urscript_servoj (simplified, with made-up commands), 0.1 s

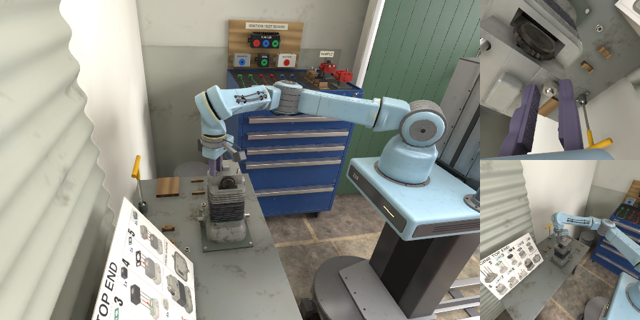R joints 35 89 98 78 131 -121 -57, 674 -10 251, 0 0 -100, 61 79 0, 21. Torso joints 570. Camera 746 663 691, -18 -84 -51, -98 18 5
servoj([0.6125, 1.5458, 1.7112, 1.3652, 2.2941, -2.1152, -1.0007])
rq_move(180)
set_torso([0.570])

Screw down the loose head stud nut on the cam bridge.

servoj([0.6044, 1.6240, 1.8078, 1.3853, 2.2812, -2.2452, -1.3825])
set_torso([0.576])
